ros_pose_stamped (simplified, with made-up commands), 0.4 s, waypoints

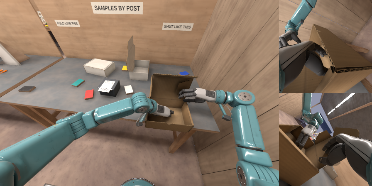R 553 -176 896, 32 63 -71, -4 76 65, 25, tips 15 27 124, 21 67 125, 4 67 126. L 501 -72 797, 45 -6 -89, 1 100 -6, 58, tips 10 -11 124, 20 -83 125, 4 -85 125. Base. Head 8 45. Camera 184 12 1274, 70 10 -71, 14 -99 0
right_pose: {position: {x: 0.5526, y: -0.1763, z: 0.8963}, orientation: {x: 0.037, y: 0.924, z: 0.345, w: 0.159}}
right_gripper: {position: 0.0253}
right_thumb: {thumb_x: 0.0151, thumb_y: 0.0267, thumb_z: 0.1241}
right_index: {index_x: 0.0208, index_y: 0.0674, index_z: 0.1252}
right_middle: {middle_x: 0.0041, middle_y: 0.0667, middle_z: 0.1258}
left_pose: {position: {x: 0.5013, y: -0.0722, z: 0.7970}, orientation: {x: -0.002, y: 0.973, z: -0.029, w: 0.231}}
left_gripper: {position: 0.0577}
left_thumb: {thumb_x: 0.0104, thumb_y: -0.0115, thumb_z: 0.1240}
left_index: {index_x: 0.0196, index_y: -0.0833, index_z: 0.1253}
left_middle: {middle_x: 0.0044, middle_y: -0.0851, middle_z: 0.1248}
base: {forward: 0.0000, left: 0.0000, turn_left: 0.000}
head: {pan: 0.141, tilt: 0.785}

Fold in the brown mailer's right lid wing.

right_pose: {position: {x: 0.5158, y: -0.2226, z: 0.9025}, orientation: {x: -0.014, y: 0.928, z: 0.355, w: 0.116}}
right_gripper: {position: 0.0313}
right_thumb: {thumb_x: 0.0150, thumb_y: 0.0232, thumb_z: 0.1241}
right_index: {index_x: 0.0208, index_y: 0.0699, index_z: 0.1252}
right_middle: {middle_x: 0.0041, middle_y: 0.0703, middle_z: 0.1249}
left_pose: {position: {x: 0.5053, y: -0.0725, z: 0.7867}, orientation: {x: 0.002, y: 0.970, z: -0.021, w: 0.242}}
left_gripper: {position: 0.0606}
left_thumb: {thumb_x: 0.0154, thumb_y: -0.0089, thumb_z: 0.1244}
left_index: {index_x: 0.0208, index_y: -0.0845, index_z: 0.1257}
left_middle: {middle_x: 0.0044, middle_y: -0.0853, middle_z: 0.1249}
base: {forward: 0.0000, left: 0.0001, turn_left: 0.000}
